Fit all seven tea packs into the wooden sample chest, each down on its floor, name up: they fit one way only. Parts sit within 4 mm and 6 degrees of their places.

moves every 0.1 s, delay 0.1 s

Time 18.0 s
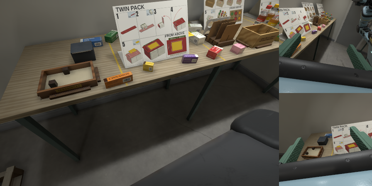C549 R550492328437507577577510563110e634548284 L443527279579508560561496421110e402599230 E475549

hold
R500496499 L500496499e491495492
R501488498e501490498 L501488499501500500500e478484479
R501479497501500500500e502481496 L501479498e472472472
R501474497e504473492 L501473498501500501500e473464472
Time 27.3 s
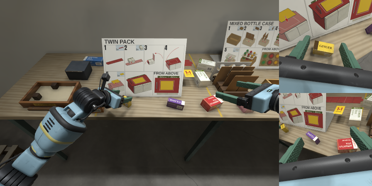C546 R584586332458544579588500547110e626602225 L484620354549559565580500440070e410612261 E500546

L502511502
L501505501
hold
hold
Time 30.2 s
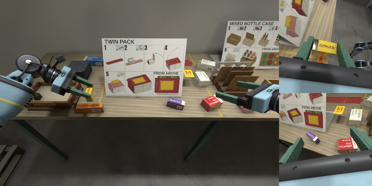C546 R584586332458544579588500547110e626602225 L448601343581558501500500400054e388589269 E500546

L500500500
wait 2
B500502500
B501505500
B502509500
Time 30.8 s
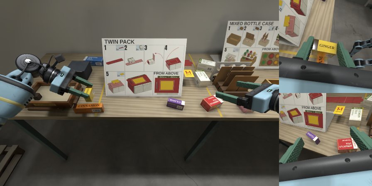C546 R584586332458544579588500547110e626602225 L448601343581559500500500400054e388589269 E500546

B502513500
B503516500
B504519500
B504522500
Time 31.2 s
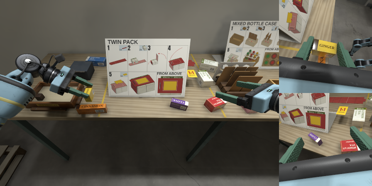C546 R584586332458544579588500547110e626602225 L448601343581559500500500400054e388589269 E500546

B505525500
B505528500
B506531500
B506533500
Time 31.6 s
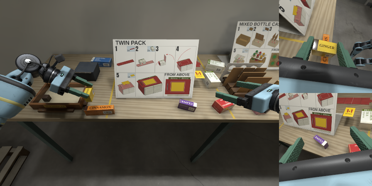C546 R584586332458544579588500547110e624602225 L448601343581559500500500400054e386589270 E500546

B506534501
B507536501
B507537500
B507538500
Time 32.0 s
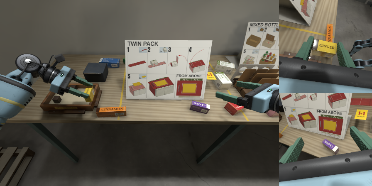C546 R584586332458544579588500547110e626602225 L448601343581559500500500400054e388589270 E500546

B507539500
B507539500
B507539500
B508539500
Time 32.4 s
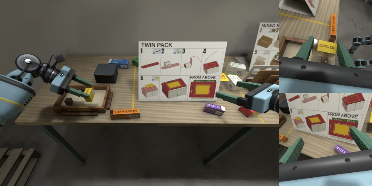C546 R584586332458544579588500547110e626602225 L448601343581559500500500400054e388589269 E500546

B508538500
B507537500
B506536501
B506534500
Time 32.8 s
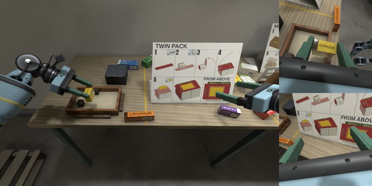C546 R584586332458544579588500547110e627602225 L448601343581559500500500400054e388589269 E500546

B506532500
B506529500
B505527500
B504524500
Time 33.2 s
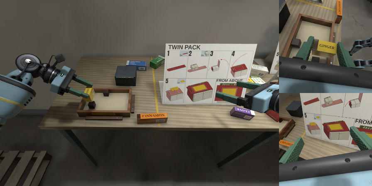C546 R584586332458544579588500547110e627602225 L448601343581559500500500400054e388589269 E500546

B504521500
B504518500
B503514500
B502511500
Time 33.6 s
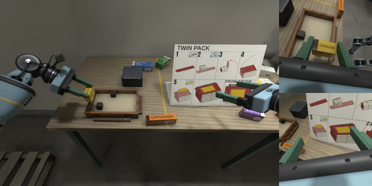C546 R584586332458544579588500547110e626602225 L448601343581558500500500400054e387589270 E500546

B501507500
B500504500
hold
hold
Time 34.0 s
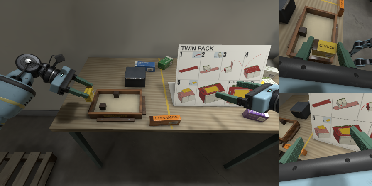C546 R584586332458544579588500547110e627602225 L448601343581558500500500400054e388589269 E500546

L500501500500500499500
L501504500500500495500
L502509499500500491500
L502513498499500488500
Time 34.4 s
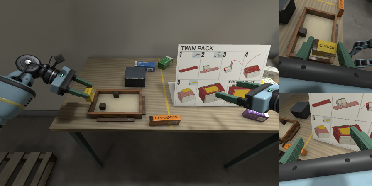C546 R584586332458544579588500547110e626602225 L448601343583556500500500400054e388590269 E500546

L502513498499500487500
L502515499500500488500
L501516499500500492500
L501515499500500496500
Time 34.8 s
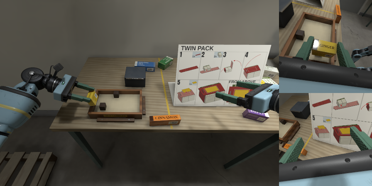C546 R584586332458544579588500547110e626602225 L449608342592539499499500400054e391597265 E500546

L500514500
L500513500
L499511500
L497507500
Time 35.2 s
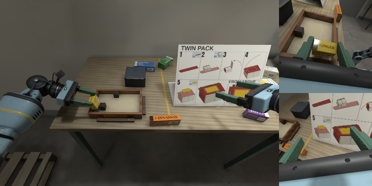C546 R584586332458544579588500547110e626602225 L449613342593537499499500400054e392598265 E500546

L494503500
L495501500
L498501500500500501500
L501503500500499507500
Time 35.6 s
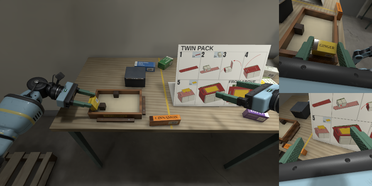C546 R584586332458544579588500547110e626602225 L448615342593537499499500400054e392598265 E500546

L504504500500499514500
L506504500500500518500
L506505500500500517500
L504503500500500510500
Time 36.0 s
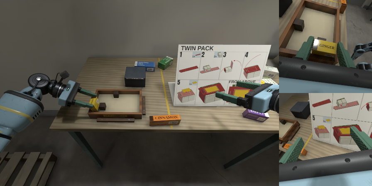C546 R584586332458544579588500547110e626602225 L449617342585552499500500400054e391596266 E500546

hold
hold
hold
L501504499
L501508497
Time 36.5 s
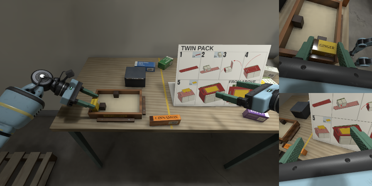C546 R584586332458544579588500547110e626602225 L450617342580560500500500400054e390595267 E500546

L501511496499501501500
L501509496
L501507497
L500504499500500500508
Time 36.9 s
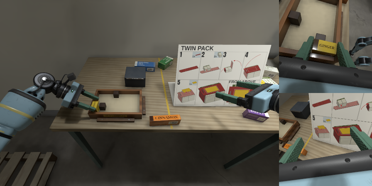C546 R584586332458544579588500547110e626602225 L450621341580560498499499400054e390596266 E500546

L500502500
hold
hold
L500498500
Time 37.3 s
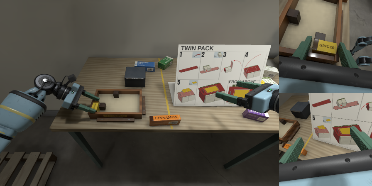C546 R584586332458544579588500547110e626602225 L450622340580560498499499400062e390596265 E500546

L498490500
L496480500500499500503
L501472500500497500500
L508468501500495499507
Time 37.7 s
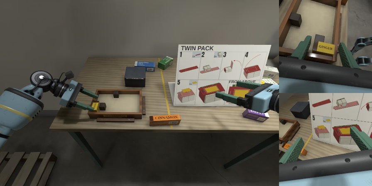C546 R584586332458544579588500547110e626602225 L450617340580560499500499400065e389595265 E500546

L519467502500491499500
L529467503500487499505
L534469503500485499500
L534469503500485498500
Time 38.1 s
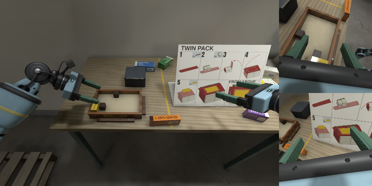C546 R584586332458544579588500547110e626602225 L459603341580559512516499401077e387593265 E500546

L531473503500486498500e508502506
L528477503501487498500
L522483502501490499500
L516487501500493499500
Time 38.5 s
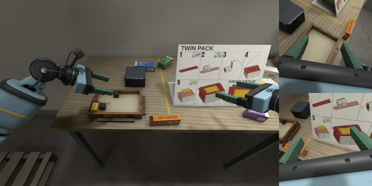C546 R584586332458544579588500547110e626602225 L473591343577557530536500407077e391593269 E500546

L508493501
L502498501500499500500
L500500500
hold
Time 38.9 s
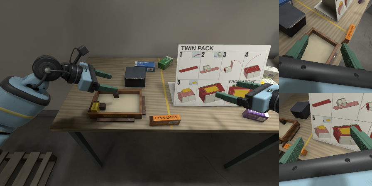C546 R584586332458544579588500547110e626602225 L475589343576557532539500408077e392593270 E500546

hold
B500499499
B501496497
B503493494
B504490491
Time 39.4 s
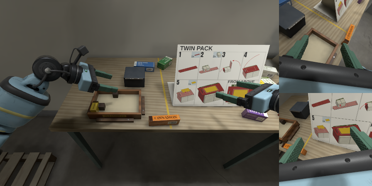C546 R584586332458544579588500547110e626602225 L475589343576557532539500408077e391593269 E500546

B505487488
B505484486
B506481484
B507478482
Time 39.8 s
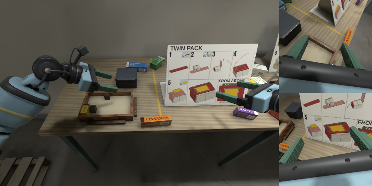C546 R584586332458544579588500547110e626602226 L475589343576557532539500408077e390593269 E500546

B508476480
B509474478
B510472476
B510470474
